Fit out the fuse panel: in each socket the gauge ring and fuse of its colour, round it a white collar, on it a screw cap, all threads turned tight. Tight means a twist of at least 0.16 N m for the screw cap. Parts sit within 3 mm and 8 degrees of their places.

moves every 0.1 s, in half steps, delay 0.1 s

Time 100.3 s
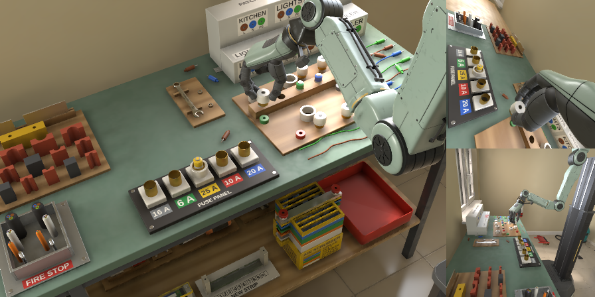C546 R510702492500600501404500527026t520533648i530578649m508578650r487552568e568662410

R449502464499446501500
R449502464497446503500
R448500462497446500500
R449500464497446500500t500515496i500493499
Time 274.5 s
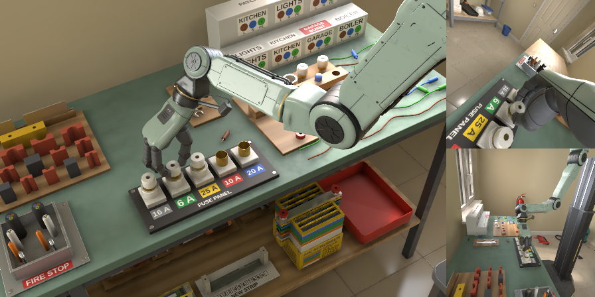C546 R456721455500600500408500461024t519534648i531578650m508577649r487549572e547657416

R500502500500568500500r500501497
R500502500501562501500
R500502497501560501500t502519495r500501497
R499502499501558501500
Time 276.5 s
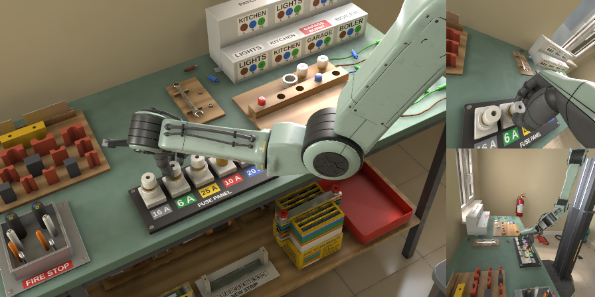C546 R456721454499600500538500593024t519534648i530577650m508577649r487551568e532653403

R499502501499578499500
R500502500499570499500
R500500500497564497500
R500500500496558499500
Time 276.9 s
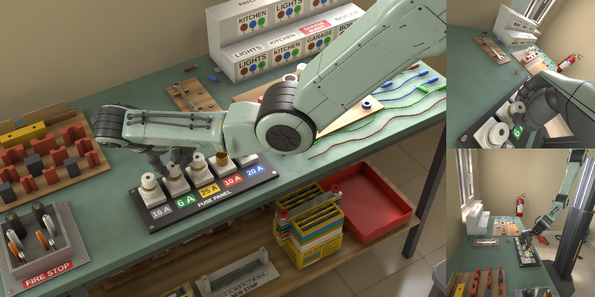C546 R456721454500600501581500559024t519534648i530577650m508577649r487551568e513641410

R500502500497548500500
R500500500499534499500
hold
hold
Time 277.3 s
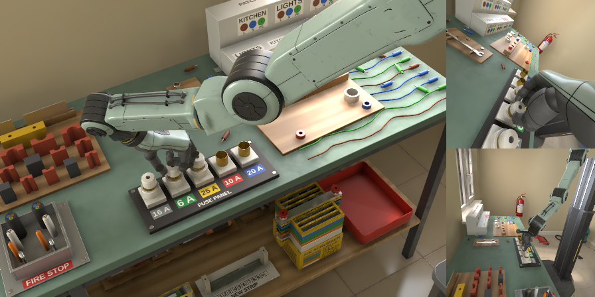C546 R456721454500600501593499537024t519534648i530577650m508577649r487551568e505632414

R500500500499500501500
Rt504519495r500501500
hold
Rt502510498i499495499m500496499
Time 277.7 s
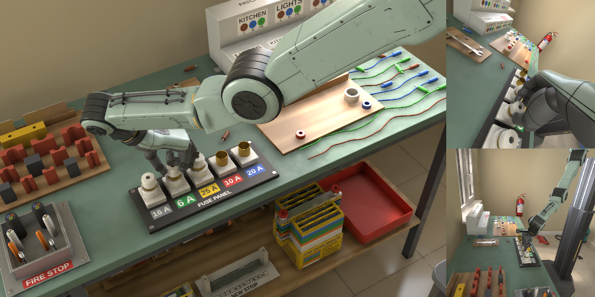C546 R456721454500600500593500537024t520534648i530577650m508577649r487551568e505633414

Rt499500500i500499500m500500501r500499500
Ri500501500m500501500
Rt499499500
R500502500500492500500i500501499m500501499
R500500500500474500500t500499500i500501500m500501500
R500498500500458500500t500497500i500503500m500503500
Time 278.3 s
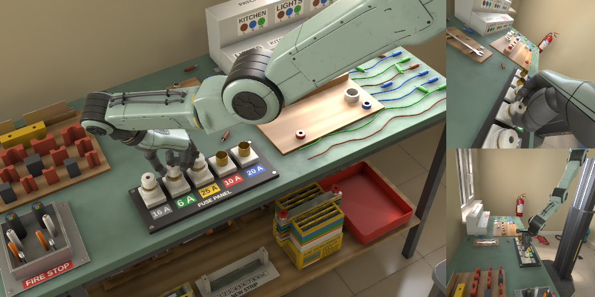C546 R456721454500600500591500542029t519532649i531580650m508579650r487551568e508636413

R500496500500448500500m500503500
R501496499501442501500t500499500m500503500
R501498499501436501500r500500501
R501498499500428500500r500498506
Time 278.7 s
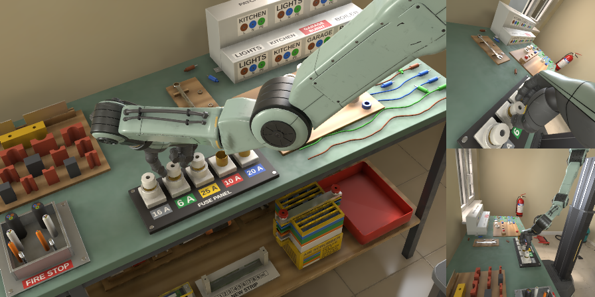C546 R456720454500600500566500575034t519529649i531582650m508583650r487551568e522648406

R501498501500422500500t501500500r500499506
R501500501501420501500i500501500r500499507
R503502500501420501500r500499506
R503500500501422501500r500499505
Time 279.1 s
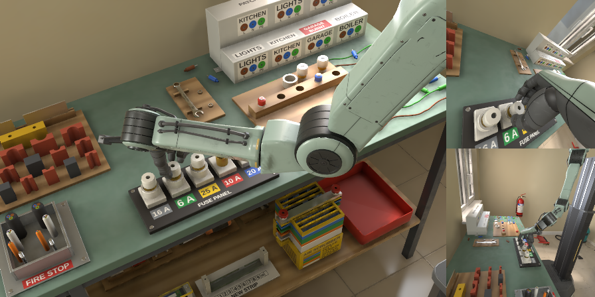C546 R456720454501600499513500599034t519530649i531583650m508583650r487549575e541657401

R501500501500428503500r500500503
R500502500500432503500
R500502500499436501500
R500502500499442501500
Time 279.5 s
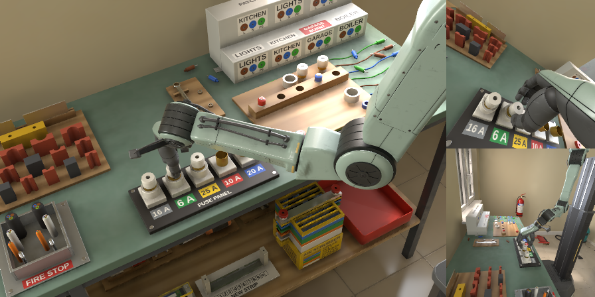C546 R456720454501600500459500591034t519530649i531583650m508583650r487548579e554661400

R500502500500444503500
R500502500500446503500
R501500501499448501500
R500500503500448500500
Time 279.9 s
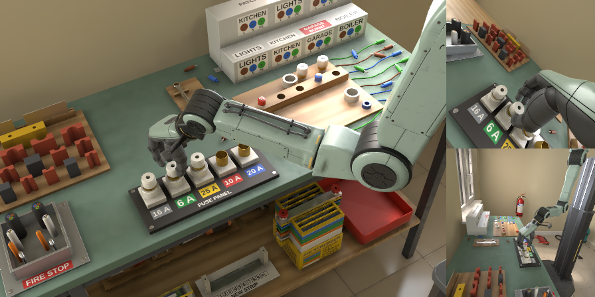C546 R456720454500600500425500566034t519530649i531583650m508583650r487548579e559662400

R499500501500450500500
R499500501499450501500
R500502500499448501500
R501502501500448500500
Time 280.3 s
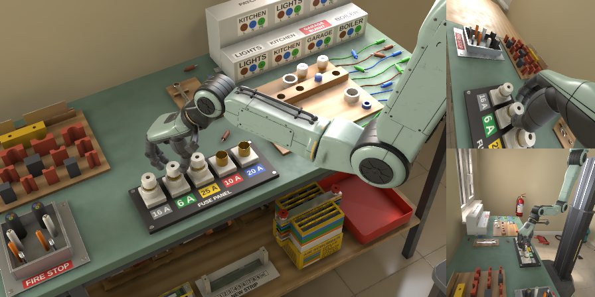C546 R456720454500600500405500532034t519530649i531583650m508583650r487548579e558662403

R501500501500446500500
R500500500499442499500
R500500500499438499500
R500500503500434500500
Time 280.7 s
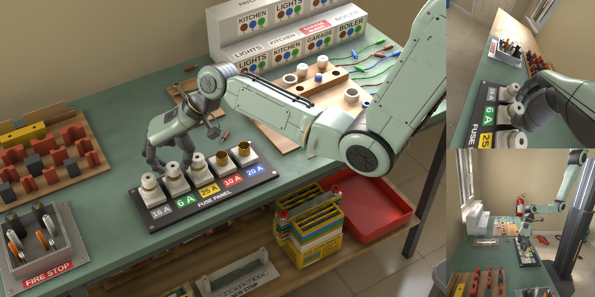C546 R456720454500600500401500490034t520530649i531583650m508583650r487548579e552659411

R500500503500430500500
R500500500499426499500
R500500500499422499500
R500500500500420497500
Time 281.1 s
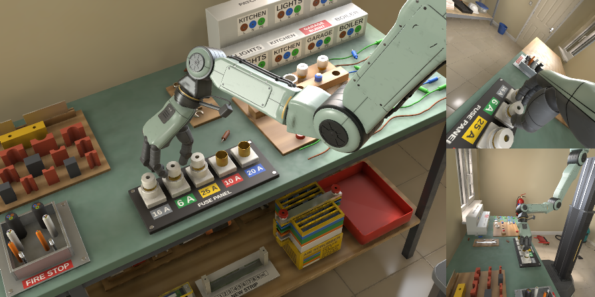C546 R456720455499600500421499439034t520530649i531583650m508583650r487548579e540652423

R500500500500424497500
R500500500500430497500
R500502500500436497500
R500500500499444499500
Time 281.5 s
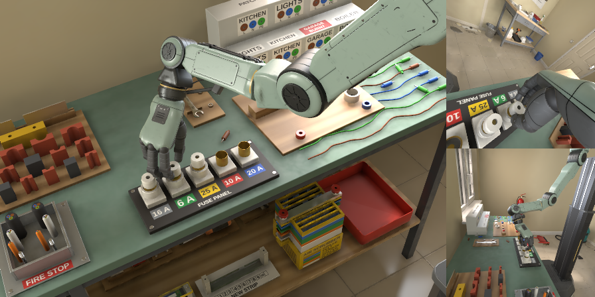C546 R456720455499600500465500406034t520530649i531583650m508583650r487548579e524640434

R501500499500452500500
R501500499501468499500
hold
R500498500500498500500
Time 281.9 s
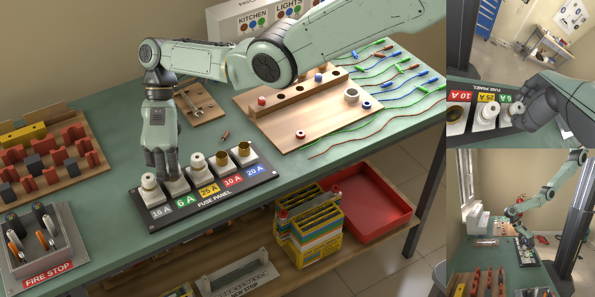C546 R456721455500600500495500400034t520530649i531583650m508583650r487548579e516632437

hold
hold
Rt500503500i500496500m500496500
Rt500504500i500495500m500495500
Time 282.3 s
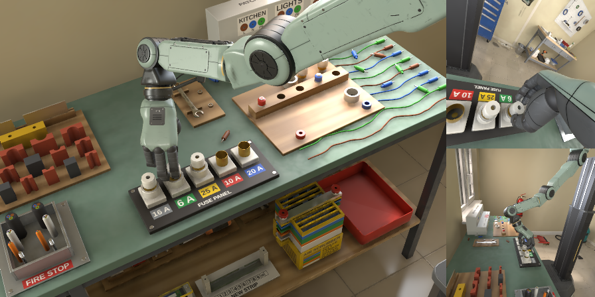C546 R456721455500600500495500400034t520530649i531583650m508583650r487548579e516632437

Rt500504500i500495500m500495500
Rt500499500i500495500m500495500
R500500500500512500500i500499500m500498500
R500500500500528500500t500508498i499497499m500497498r500500499
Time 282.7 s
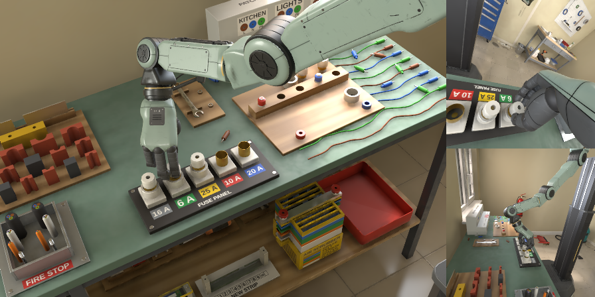C546 R456720454500600500494500400028t520531649i531578650m508578650r487548579e517633437

R501500501500544500500t501517496i499494498m500494497r500500496
R501500501500556500500t502522494i499491497m500492496
R500500500500562500500t503520495r500500496
R501500499500566500500i498490497m500491497r500500497
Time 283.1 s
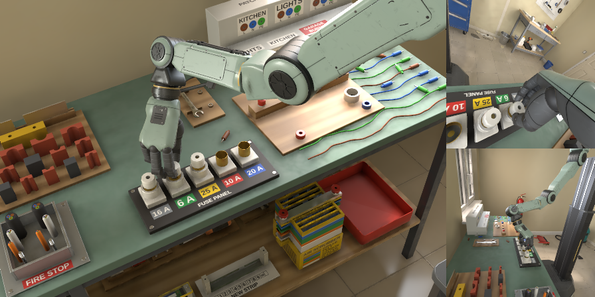C546 R456721455500600500459500409024t519534648i531578650m508577649r487548576e530645430

R501502499501574501500r500500497
R501502499501580501500r500501497
R501500499500578503500
R500502500500574503500r500501497
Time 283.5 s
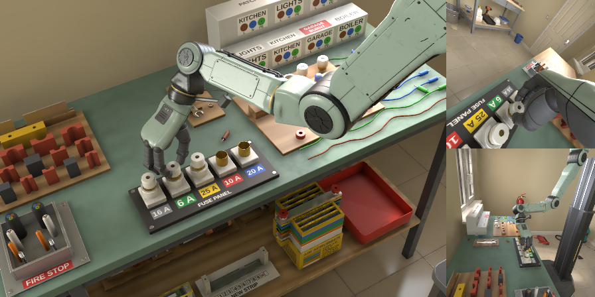C546 R456721455501600500416501446024t519534648i531578650m508577650r487549572e545656418

R500502500500572500500
R500502500500568500500r500501497
R499502499501562501500
R500502497503558500500
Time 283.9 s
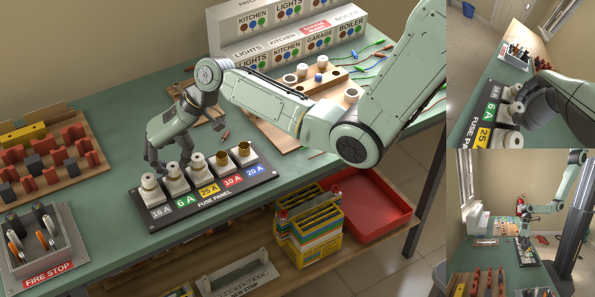C546 R456721455500600499400500496024t519534648i531578650m508577650r487550568e555660408

R499502499503556500500t504519494r500501499
R499502499501554501500
R499502499501552501500
R499502499501552499500
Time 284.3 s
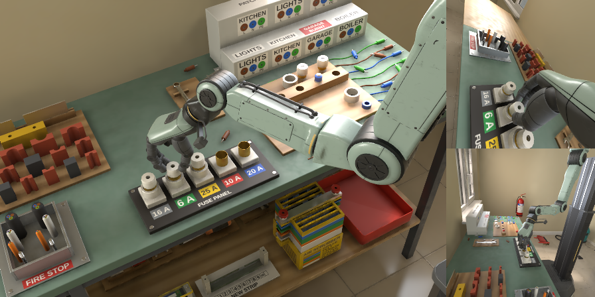C546 R456721455500600499408500538024t519534648i531578650m508577650r487551567e559662402

R499502499501550499500
R499502499501550499500
R499502499501552499500
R499502499501554499500
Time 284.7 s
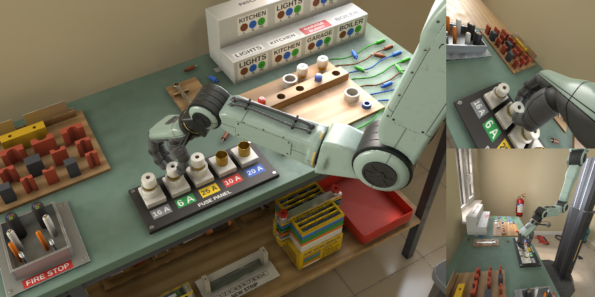C546 R456721454500600499429500571024t519534648i531578650m508577650r487551567e558662400

R499502499501556499500
R499502499501558499500
R497502500501562499500
R497502500501566499500
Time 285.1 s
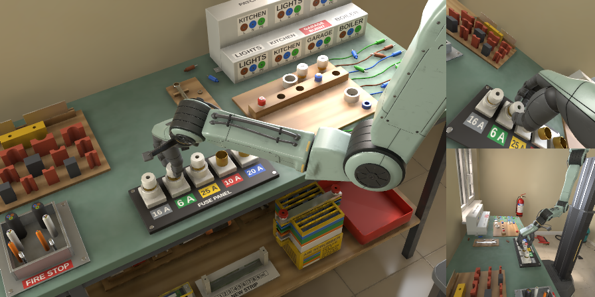C546 R456721454499600500466500594024t519534648i531578650m508577650r487551567e551660400

R497502500500572497500
R497502500500578497500
R497502500500580497500
R497500500500580497500
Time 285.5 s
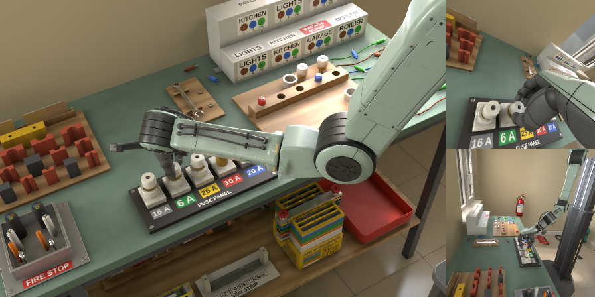C546 R456721454499600500522500598024t519534648i531578650m508577650r487551567e535655403

R497500500500580497500
R497500500500574497500
R499500501497568497500
R499500501497562497500
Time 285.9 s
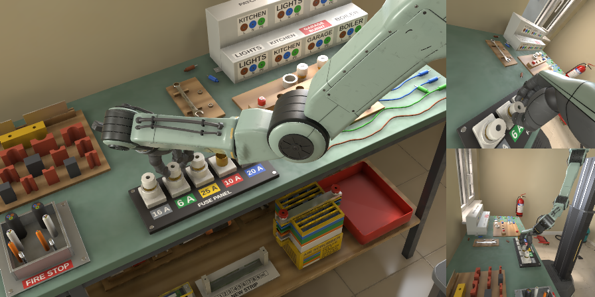C546 R456721454499600501572500570024t519534648i531578650m508577650r487551567e516643409

R499500501500554497500
R499500501499544499500
R499500501499526499500t505519495
hold
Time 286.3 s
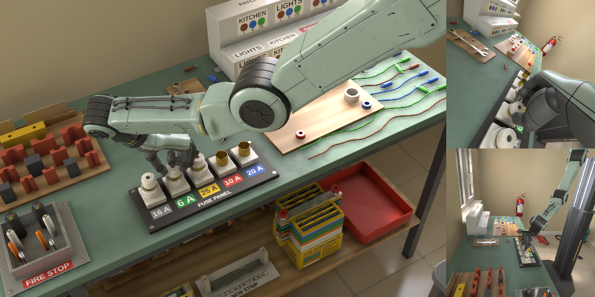C546 R456721454499600500592500538024t519534648i531578650m508577650r487551567e505633414

hold
R499500501499500499500t503515496i499492498m499492497
Rt501506499i500497499m500497499
Rt499500500i500501500m501500500
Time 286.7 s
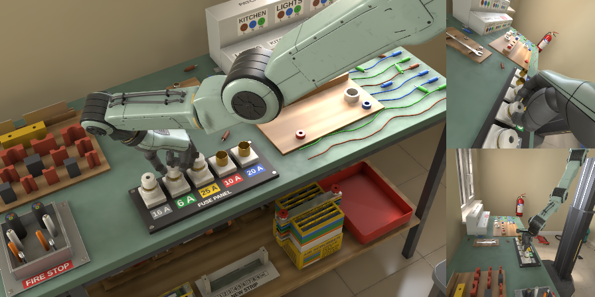C546 R456721454500600500593500536024t520534648i531578650m508577650r487551567e505632415

R499500501500496500500t500499500m501501500
R500500500500480500500m500501500
R500498500499462499500t500499500i500501500m500501500
R500498500499448499500t500498500i500503500m500502500
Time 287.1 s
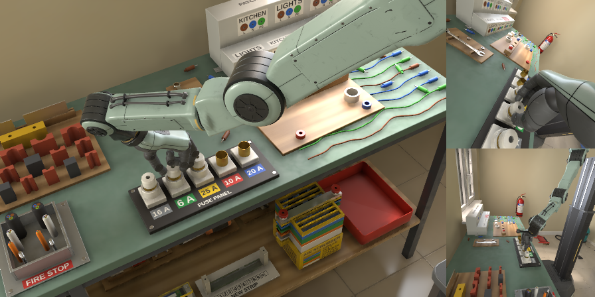C546 R456721454500600500589500545028t520532648i531580650m508579650r487551567e510637412

R500496500500440500500t500497500i500503500m500503500
R501496499501438501500
R501498499501432501500t500499500m500502500r500499502
R503500500501422499500r500498506
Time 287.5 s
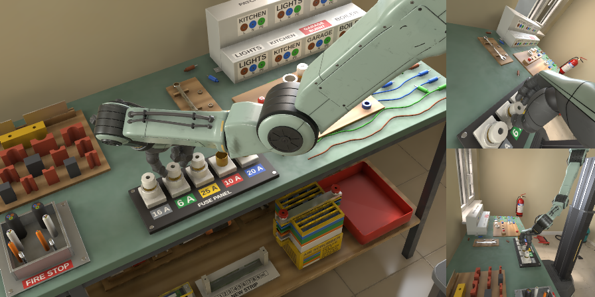C546 R456720454499600499560501580034t520529648i531583650m508582650r487551567e525650405

R503500500501416499500r500497508
R501502499501418501500r500498508
R501502501501420501500r500499506
R501500501500424500500
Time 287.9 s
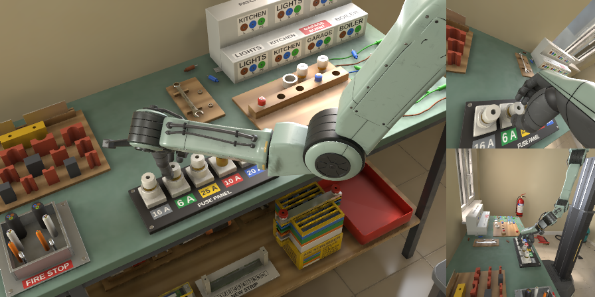C546 R456720454500600500503500600034t520529648i531583650m508583650r487548577e544658401

R500500500499430501500r500500502
R500502500500434503500
R500502500500438503500
R500502500499444501500
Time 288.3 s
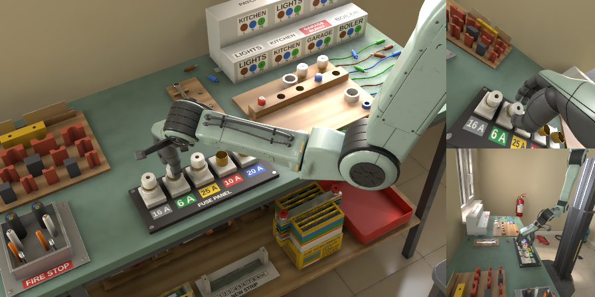C546 R456720454500600500452500587034t520529648i531583650m508583650r487548579e556662400

R500502500500446500500
R500502500500448500500
R501502501499448501500
R500500503499448501500
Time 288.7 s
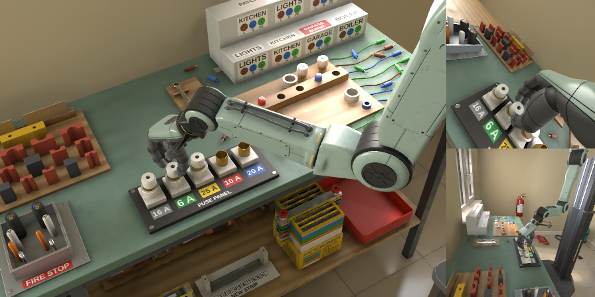C546 R456720454501600500420500561034t520529648i531583650m508583650r487548579e560662401

R499500501499450501500
R500500500500450500500
R501502501500448500500
R500500503500446500500
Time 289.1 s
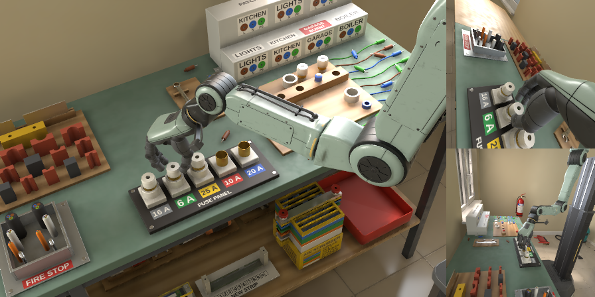C546 R456720454500600501403500525034t520529648i531583650m508583650r487548579e558661404

R499500501499442499500
R500500500499438499500
R501500501499436501500
R501500501500430500500
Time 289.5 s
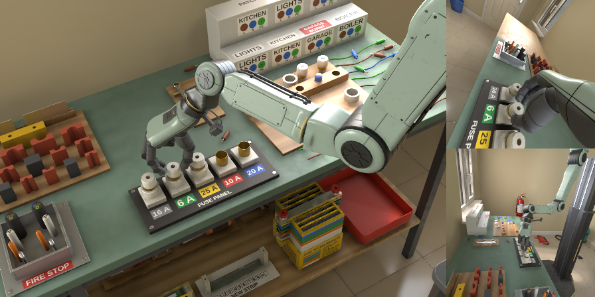C546 R456720454500600500402500480034t520529648i531583650m508583650r487548579e551659412

R500500500499424499500
R499500501499422499500
R499502501499424499500
R500504500500428497500
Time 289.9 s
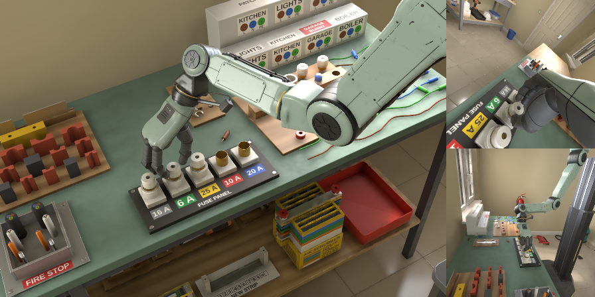C546 R456720455499600500428499430034t520529648i531583650m508583650r487548579e537650425

R500502500500430497500
R500500500499438499500
R500500500500452500500
R501500499501474499500
